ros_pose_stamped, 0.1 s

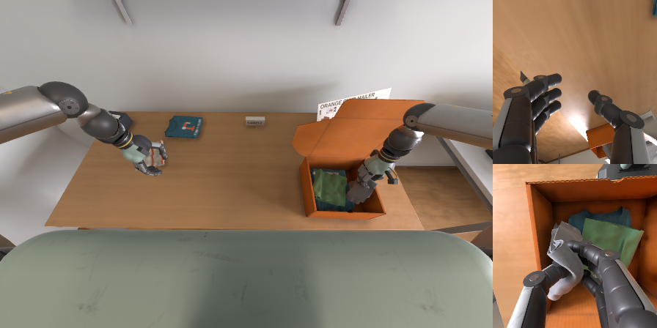R 398 -498 983, -22 0 -98, 0 100 0, 0, tips 0 -8 145, 23 -2 144, 0 10 149, -23 -4 145. L 437 335 1074, 5 -20 -98, 86 -48 15, 39, tips 0 29 145, 23 -28 147, 0 -28 147, -23 -28 147. Base. Head 0 60. Camera 121 -1 1621, 49 0 -87, 0 -100 0
right_pose: {position: {x: 0.3981, y: -0.4976, z: 0.9828}, orientation: {x: 0.001, y: -0.994, z: 0.000, w: 0.109}}
right_gripper: {position: 0.0000}
right_thumb: {thumb_x: 0.0000, thumb_y: -0.0075, thumb_z: 0.1452}
right_index: {index_x: 0.0230, index_y: -0.0023, index_z: 0.1444}
right_middle: {middle_x: 0.0000, middle_y: 0.0101, middle_z: 0.1488}
right_ring: {ring_x: -0.0230, ring_y: -0.0043, ring_z: 0.1446}
left_pose: {position: {x: 0.4367, y: 0.3354, z: 1.0738}, orientation: {x: 0.860, y: 0.499, z: -0.028, w: 0.102}}
left_gripper: {position: 0.0388}
left_thumb: {thumb_x: 0.0000, thumb_y: 0.0289, thumb_z: 0.1452}
left_index: {index_x: 0.0230, index_y: -0.0275, index_z: 0.1472}
left_middle: {middle_x: 0.0000, middle_y: -0.0276, middle_z: 0.1471}
left_ring: {ring_x: -0.0230, ring_y: -0.0276, ring_z: 0.1468}
base: {forward: 0.0000, left: 0.0000, turn_left: 0.000}
head: {pan: 0.001, tilt: 1.051}

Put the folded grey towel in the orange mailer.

right_pose: {position: {x: 0.3986, y: -0.4953, z: 0.9674}, orientation: {x: 0.001, y: -0.995, z: 0.000, w: 0.104}}
right_thumb: {thumb_x: 0.0000, thumb_y: 0.0039, thumb_z: 0.1396}
right_index: {index_x: 0.0230, index_y: -0.0032, index_z: 0.1440}
right_middle: {middle_x: 0.0000, middle_y: -0.0016, middle_z: 0.1439}
right_ring: {ring_x: -0.0230, ring_y: -0.0055, ring_z: 0.1435}
left_pose: {position: {x: 0.4368, y: 0.3355, z: 1.0737}, orientation: {x: 0.860, y: 0.499, z: -0.029, w: 0.103}}
left_gripper: {position: 0.0390}
left_thumb: {thumb_x: 0.0000, thumb_y: 0.0284, thumb_z: 0.1452}
left_index: {index_x: 0.0230, index_y: -0.0277, index_z: 0.1472}
left_middle: {middle_x: 0.0000, middle_y: -0.0277, middle_z: 0.1471}
left_ring: {ring_x: -0.0230, ring_y: -0.0277, ring_z: 0.1468}
base: {forward: -0.0001, left: -0.0001, turn_left: 0.000}
